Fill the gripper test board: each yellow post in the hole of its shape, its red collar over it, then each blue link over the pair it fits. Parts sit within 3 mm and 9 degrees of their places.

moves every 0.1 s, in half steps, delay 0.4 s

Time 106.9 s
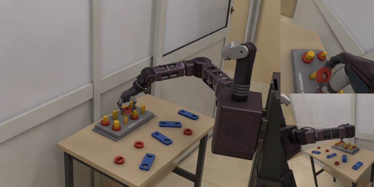C527 R498743685502600500400502498038t513514604i520564605m505564605r492535548l482535543e586691702

hold
hold
R504500498
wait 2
R501498498
hold
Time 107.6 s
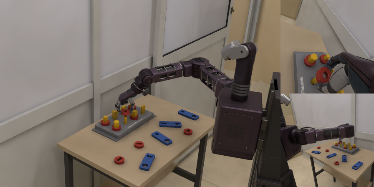C527 R496744683502600500400502494038t513513604i520564605m505564605r491536547l482535542e583691701

hold
R501506498
R503514497502500501500
R501518496
R501516496
R500512497
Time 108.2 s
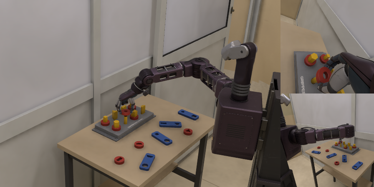C527 R497744683501600500400501495038t513514604i520564605m505564605r491536547l482535542e584691701

R501514498
R501520498
R501530498
R500536497
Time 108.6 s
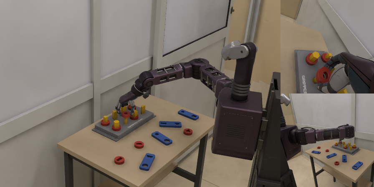C527 R497747683501600500400501495038t513513604i520564605m505564605r491536547l482535542e584692701

R500536497
R501532498
R501526498
R503516497
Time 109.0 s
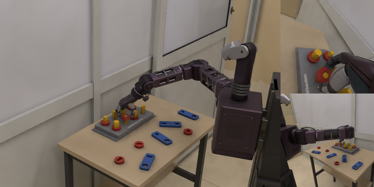C527 R497752683501600500400501494038t513513604i520564605m505564605r491536547l482535542e583694701

hold
hold
R501500498
hold
